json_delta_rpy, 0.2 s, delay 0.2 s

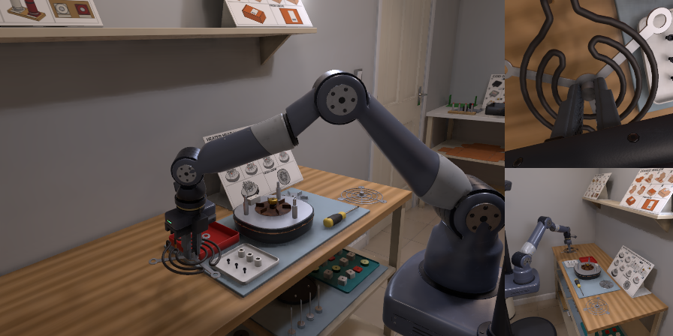R 541 377 119, 15 -1 -99, -2 -100 0, 15. Base. Camera -108 803 571, 67 -67 -31, -72 -69 -5

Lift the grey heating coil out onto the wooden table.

{"arm": {"position": {"x": -3.3, "y": 19.8, "z": -8.0}, "rotation": {"roll": 0.1, "pitch": -0.3, "yaw": 0.0}, "grip": 0.00}}
